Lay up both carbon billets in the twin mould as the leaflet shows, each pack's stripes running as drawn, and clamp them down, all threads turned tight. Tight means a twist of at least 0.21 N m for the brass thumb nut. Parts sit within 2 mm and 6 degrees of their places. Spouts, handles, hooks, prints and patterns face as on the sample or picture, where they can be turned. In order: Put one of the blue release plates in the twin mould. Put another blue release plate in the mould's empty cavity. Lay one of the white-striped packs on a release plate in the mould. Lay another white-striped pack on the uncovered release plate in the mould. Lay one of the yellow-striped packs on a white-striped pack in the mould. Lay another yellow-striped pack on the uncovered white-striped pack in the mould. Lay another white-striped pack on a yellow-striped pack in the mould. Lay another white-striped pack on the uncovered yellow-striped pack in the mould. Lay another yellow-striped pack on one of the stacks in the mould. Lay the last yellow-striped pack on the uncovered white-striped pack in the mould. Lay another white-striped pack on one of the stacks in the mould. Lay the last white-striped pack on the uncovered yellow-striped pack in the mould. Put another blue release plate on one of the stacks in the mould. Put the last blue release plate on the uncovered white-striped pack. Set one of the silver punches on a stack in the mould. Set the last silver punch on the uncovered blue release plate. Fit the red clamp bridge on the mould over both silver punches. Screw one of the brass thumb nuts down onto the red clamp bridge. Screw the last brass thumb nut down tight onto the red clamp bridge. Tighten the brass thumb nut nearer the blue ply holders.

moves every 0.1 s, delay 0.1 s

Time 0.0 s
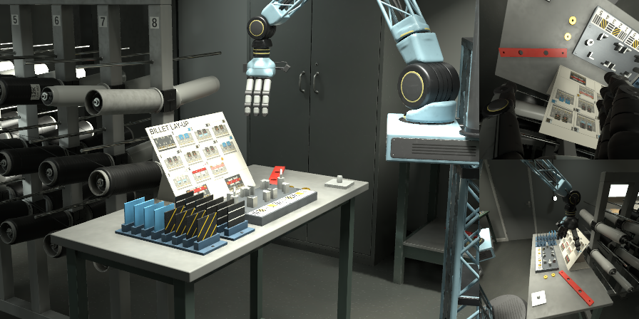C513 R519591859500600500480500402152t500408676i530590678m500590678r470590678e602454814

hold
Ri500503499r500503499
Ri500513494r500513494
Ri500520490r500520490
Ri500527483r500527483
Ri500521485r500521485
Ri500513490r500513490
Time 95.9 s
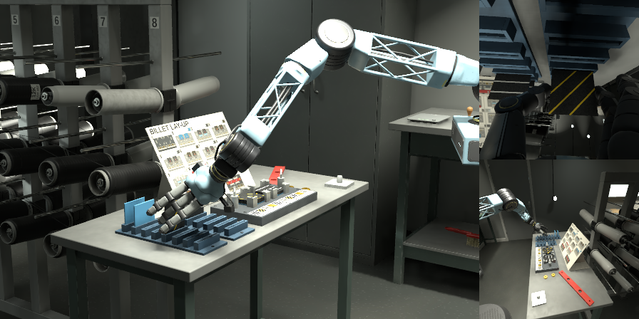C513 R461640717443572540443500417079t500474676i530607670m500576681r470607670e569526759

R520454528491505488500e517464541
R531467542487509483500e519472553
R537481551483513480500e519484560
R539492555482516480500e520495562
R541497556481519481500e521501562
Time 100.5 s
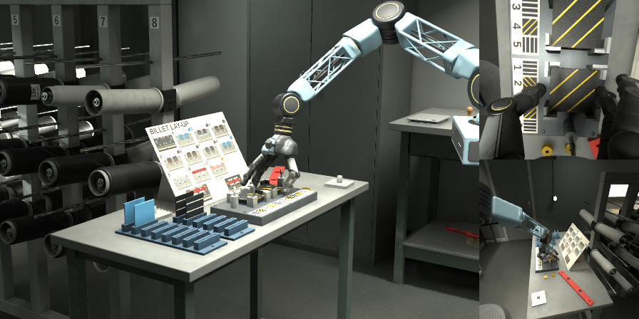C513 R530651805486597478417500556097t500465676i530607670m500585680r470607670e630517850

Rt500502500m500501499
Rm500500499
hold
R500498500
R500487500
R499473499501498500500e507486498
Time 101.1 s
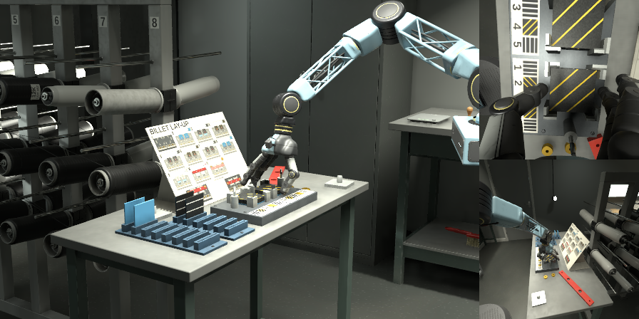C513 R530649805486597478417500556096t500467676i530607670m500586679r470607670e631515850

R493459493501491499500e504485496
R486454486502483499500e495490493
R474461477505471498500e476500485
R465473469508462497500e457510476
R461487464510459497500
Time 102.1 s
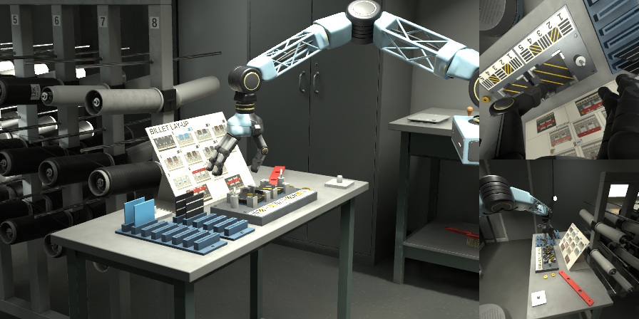C513 R500628778496600508411500454096t500467676i530607670m500586678r470607670e598514822

R458499457523471516500e471485448
R459500459522475519500e476485449
R463504463520480520500e480489453
R469509467517485521500e481497458
R474522472515489520500e479510464
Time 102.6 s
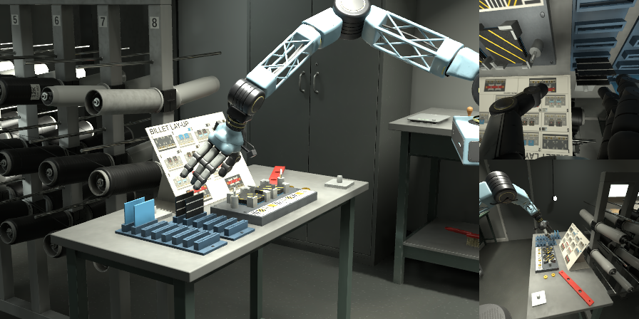C513 R479629758459584534437501422096t500467676i530607670m500586678r470607670e585510796

R478533478512492517500e477522468
R486541485508495511500e480529478
R494542493504497507500e485530488
R499535499e490525495
R500526501e494518499
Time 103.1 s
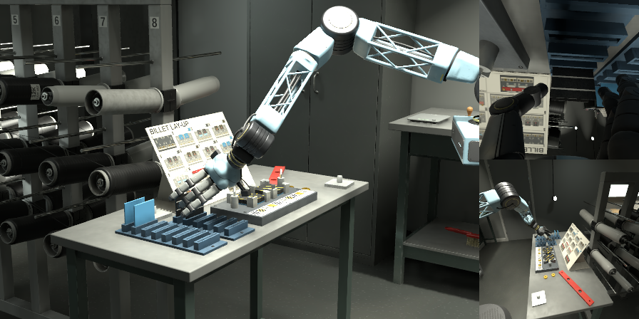C513 R472647751442571540444501417096t500467676i530607670m500586678r470607670e576523786

R501514501
hold
hold
R500500500
Rt500508500m500499499
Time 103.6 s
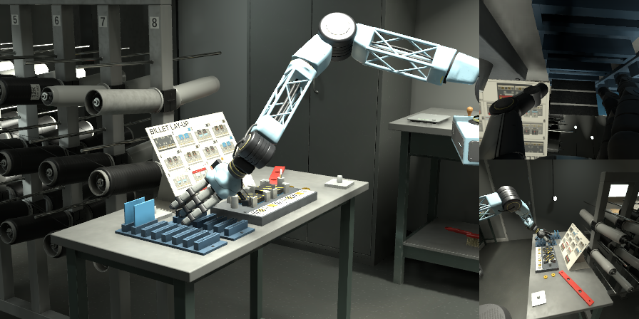C513 R472651751441571540444500417096t500467676i530607670m500586678r470607670e575526786

Rm500487503
Rm500484504
Rm500484504
Rt500504500m500484503
Rt500507499m500484503
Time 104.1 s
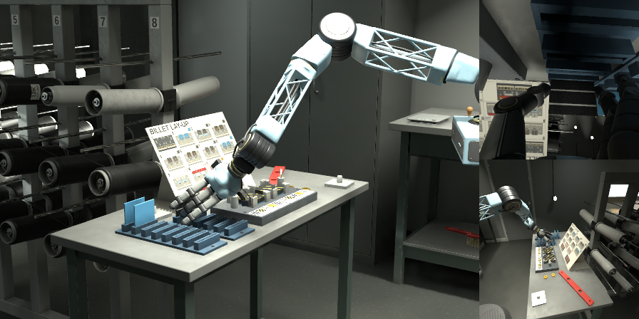C513 R472651751441571540444500417080t500472677i530607670m500575681r470607670e575526786

Rt500511497
Rt500514495
Rt500516494
Rt500517494
hold
hold
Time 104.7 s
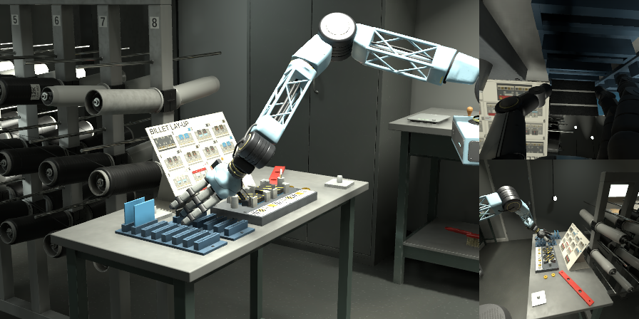C513 R472651751441571540444500417079t500476675i530607670m500578680r470607670e575526786

R500487500
R501472500
R504456503499500499500e513468507
R510451509498500498500e519463514
R520454522496500494500e527459525
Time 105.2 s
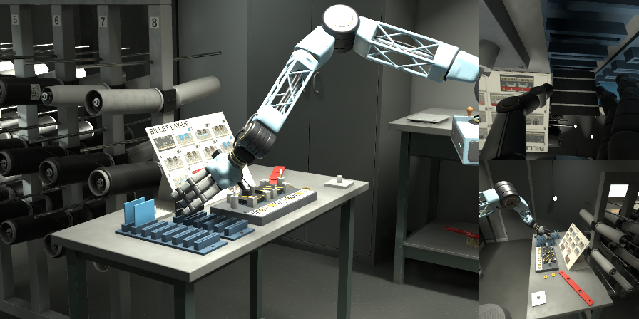C513 R473638752442571539444500417079t500477675i530607670m500579680r470607670e580513789

R531464531494500490500e533462535
R537478538491501485500e535471542
R538491540488501482500e534482544
R534497537486501480500e530494544
R531498534486501480500e525506544
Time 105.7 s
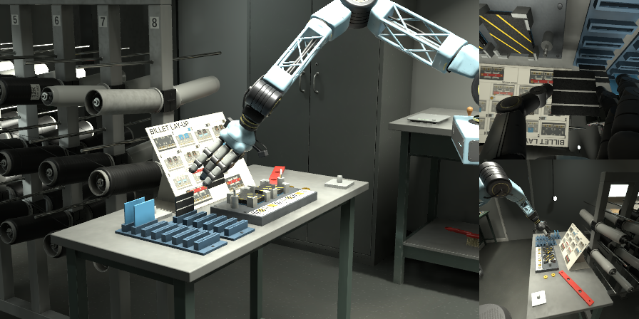C513 R490625768460587528444501417079t500477675i530607670m500579680r470607670e597500809

R528499532485501478500e521517543
R528500532483500476500e516528542
R528504532481500473500e509540539
R527510532481501472500e501549532
R520517523485501478500e496544520
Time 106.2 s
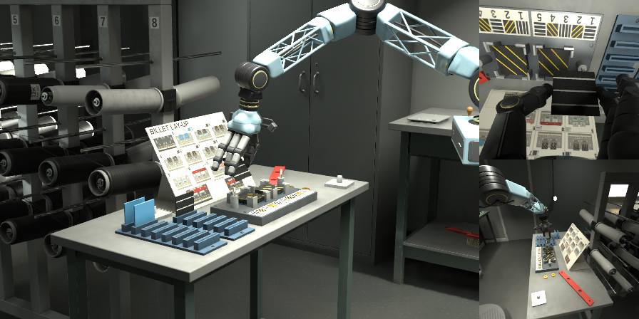C513 R506625785500600501444500417079t500477675i530607670m500579680r470607670e605515829

R512520513490500486500
R506513505495500493500
hold
hold
hold
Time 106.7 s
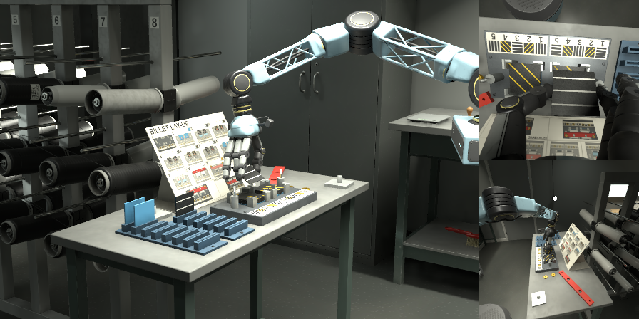C513 R511631790517598488444499417079t500477675i530607670m500579680r470607670e603524832

R502510500
R504520500
R504525500500500501500
R503524500e500513505
R502521500
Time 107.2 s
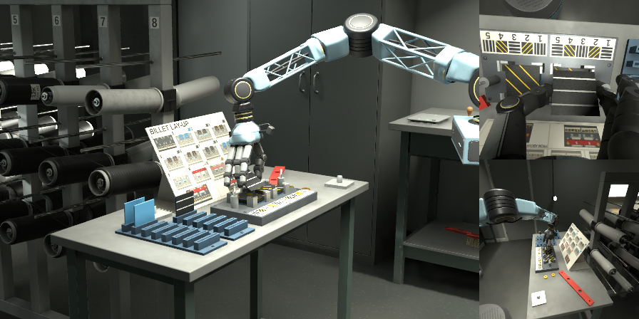C513 R512639790517598488444500417079t500477675i530607670m500579680r470607670e602528833

R500519501
R498515501
R498513501
R499512501
R499510501
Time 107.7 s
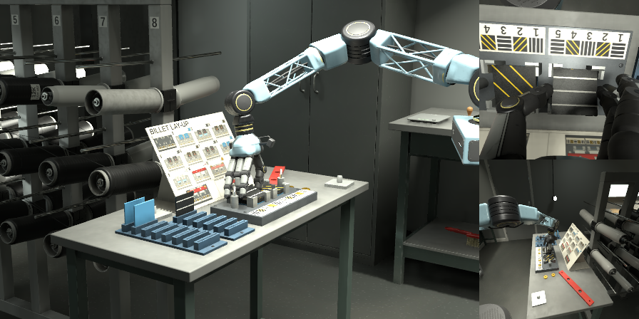C513 R512648790516598488444499417079t500478675i530607670m500580680r470607670e601533833

R500506500
hold
R500501500500501500500
hold
R500501500500500500500t500491500m500501501
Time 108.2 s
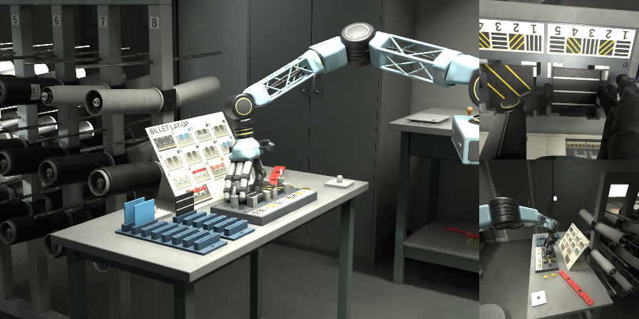C513 R511650790516598487443499418079t500478675i530607670m500580680r470607670e601534833

Rt500486500m500499502
Rt500487499m500497502
Rt500490499m500499501
Rt500499500m500502500
Rt500504501m500505499
